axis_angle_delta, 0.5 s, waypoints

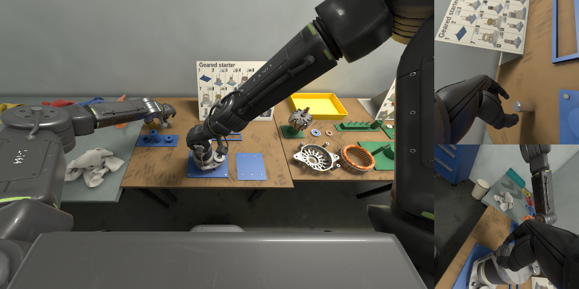R 383 62 208, 0 0 -100, 22 97 0, 11, tips 11 21 104, 13 54 105, 6 36 54, -8 34 50, -18 33 45. L 665 252 67, 23 29 -93, -79 62 0, 21, tips 13 -16 104, 13 -63 106, 5 -37 63, -8 -34 56, -18 -33 50. Base. Head 0 56. Camera 125 1 627, 56 0 -83, 0 -100 0

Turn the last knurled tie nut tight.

right position: 0.2 -0.2 0.0; rotation: 0.00 -0.01 -1.00 61.7; gripper: 0.0; thumb: 0.4 1.5 -0.4; index: 0.1 -1.1 -0.3; middle: 0.0 0.1 -0.1; ring: 0.0 0.1 -0.2; little: 0.0 0.1 -0.1
left position: 0.0 0.0 0.0; gripper: 2.1; thumb: 0.0 0.0 0.0; index: 0.0 0.0 0.0; middle: 0.0 0.0 0.0; ring: 0.0 0.0 0.0; little: 0.0 0.0 0.0
base: 0.0 0.0 0.0
head: 0.0 -0.1
